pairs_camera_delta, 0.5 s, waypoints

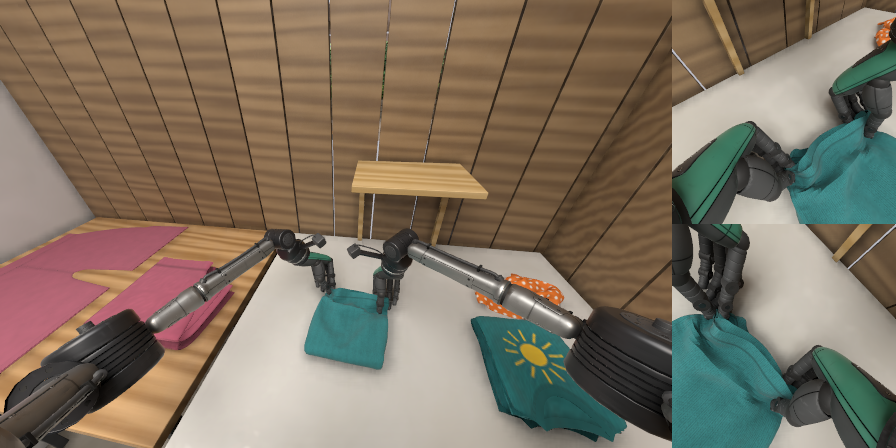R 119 225 619, -6 99 11, 3 -11 99, 2, tips 16 33 125, 22 51 126, 2 50 126, -12 47 122, -27 49 109. L -17 189 655, 30 94 14, -48 28 -83, 0, tips 15 -39 124, 22 -51 126, 5 -47 123, -13 -47 122, -28 -49 109. Base. Camera 1342, -2 -84 -54

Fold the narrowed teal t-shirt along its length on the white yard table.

R: position x=+0 y=-12 z=-10 rotation rx=+3.1 ry=-1.8 rz=+0.1 grip=-2 thumb thumb_x=+5 thumb_y=+43 thumb_z=-23 index index_x=-3 index_y=-22 index_z=-11 middle middle_x=+3 middle_y=-12 middle_z=-8 ring ring_x=+0 ring_y=+1 ring_z=+0 little little_x=+0 little_y=+0 little_z=+0 | L: position x=-2 y=-12 z=-10 rotation rx=+0.4 ry=-0.7 rz=+1.2 thumb thumb_x=+5 thumb_y=-37 thumb_z=-21 index index_x=-3 index_y=+25 index_z=-12 middle middle_x=+0 middle_y=+5 middle_z=-3 ring ring_x=+0 ring_y=-1 ring_z=+0 little little_x=+0 little_y=-1 little_z=+0
